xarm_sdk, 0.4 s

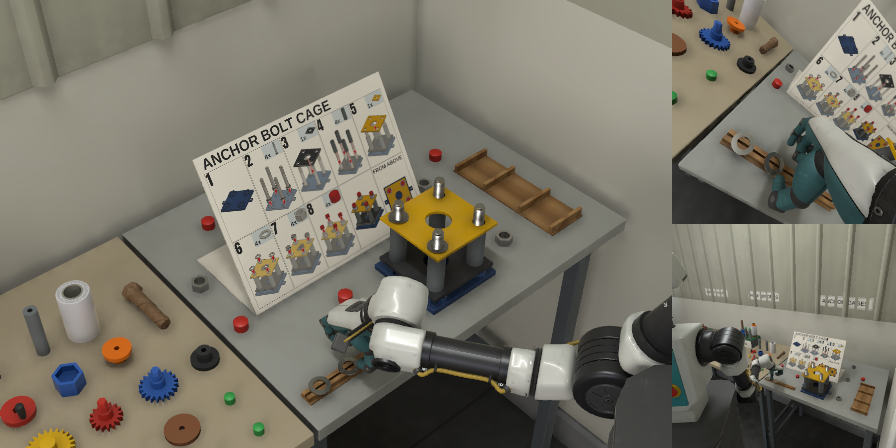R 544 -304 39, -1 0 -100, 83 -56 -1, 30, tips 16 15 107, 16 78 108, 6 44 75, -10 40 66, -22 39 60. Base. Camera 261 690 1237, 22 -72 -66, -96 -27 -2
arm.set_servo_cartesian([544.4, -304.1, 39.4, -179.7, 0.4, 56.0])
arm.set_gripper_position(270)
arm.move_thumb(15.7, 15.5, 107.4)
arm.move_index(15.8, 78.0, 107.8)
arm.move_middle(6.3, 43.8, 74.6)
arm.move_ring(-9.6, 39.9, 66.1)
arm.move_little(-21.6, 39.1, 59.5)
base.move(0.0, 0.0, 0.0)

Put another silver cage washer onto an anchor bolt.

arm.set_servo_cartesian([544.2, -303.3, 28.2, -179.7, 0.3, 55.4])
arm.move_thumb(15.5, 15.9, 107.7)
arm.move_index(15.6, 78.0, 107.8)
arm.move_middle(6.3, 44.1, 75.0)
arm.move_ring(-9.7, 39.9, 66.2)
arm.move_little(-21.3, 38.9, 59.3)
base.move(0.0, -0.1, 0.0)
